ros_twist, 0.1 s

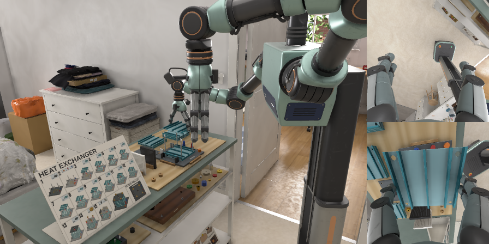R 506 -485 196, 0 0 -100, -81 58 0, 126, tips 0 -75 145, 12 70 147, -12 70 147. L 364 369 515, 0 0 -100, 0 -100 0, 126, tips 0 75 145, 12 -74 147, -12 -74 147. Base. Camera 343 1037 759, 9 -94 -33, -100 -8 -3

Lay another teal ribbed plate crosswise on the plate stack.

right_twist: {linear: {x: 0.021, y: 0.019, z: -0.060}, angular: {x: -0.02, y: 0.01, z: 0.20}}
right_gripper: {position: 0.112}
right_thumb: {thumb_x: 0.000, thumb_y: 0.000, thumb_z: 0.000}
right_index: {index_x: 0.000, index_y: 0.000, index_z: 0.000}
right_middle: {middle_x: 0.000, middle_y: 0.000, middle_z: 0.000}
left_twist: {linear: {x: 0.000, y: 0.000, z: 0.000}, angular: {x: 0.00, y: 0.00, z: 0.00}}
left_gripper: {position: 0.126}
left_thumb: {thumb_x: 0.000, thumb_y: 0.000, thumb_z: 0.000}
left_index: {index_x: 0.000, index_y: 0.000, index_z: 0.000}
left_middle: {middle_x: 0.000, middle_y: 0.000, middle_z: 0.000}
cmd_vel: {linear: {x: 0.000, y: 0.000}, angular: {z: 0.00}}
